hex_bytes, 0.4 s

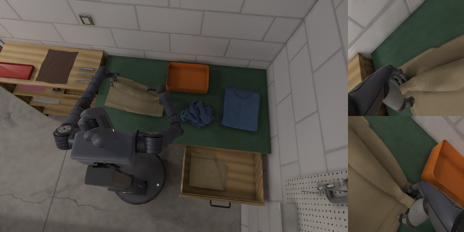R -96 1525 720, -6 91 -42, 14 42 90, 42, tips 15 17 124, 21 75 125, 4 74 125, -13 75 122, -28 76 109. L -491 1525 882, -5 94 -34, -14 -34 -93, 42, tips 15 -18 124, 21 -75 125, 4 -75 125, -13 -75 122, -28 -77 109. Base. Camera 2361, 0 93 36, 100 0 0

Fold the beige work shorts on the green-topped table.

8068177FB7A77FB8039628008008008008008008008008008008008008008008008087E37FB83E7FB7FE943800800800800800800800800800800800800800800800800800800
